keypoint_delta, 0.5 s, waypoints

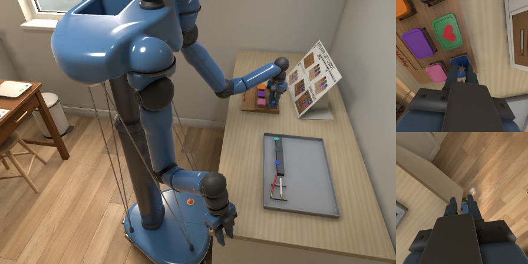R 76 880 463, 18 96 -22, -76 0 -65, 28. L 409 939 1297, 0 100 0, 78 0 -62, 22. Base. Camera 1840, -1 67 74, 100 1 0

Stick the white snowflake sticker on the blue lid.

R500500500 L500496500508500494494500506 B500500500
